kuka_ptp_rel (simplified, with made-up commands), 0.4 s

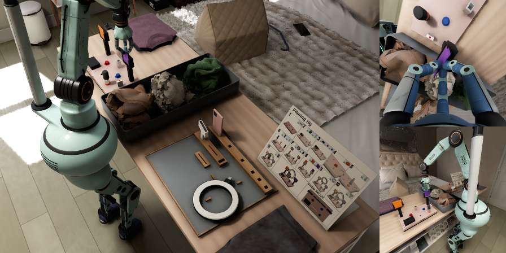R joints -19 15 113 -1 49 36, 398 145 1034, -3 1 -100, 96 -28 -3, 0, tips 0 -11 147, 6 3 146, -6 3 146. Torso joints 306. Base. Camera -570 -1036 2098, 53 42 -74, 62 -79 -1

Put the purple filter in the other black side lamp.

PTP_REL {A1 0.07, A2 0.87, A3 0.61, A4 -0.02, A5 -1.48, A6 -0.03}
GRIP(0.0)
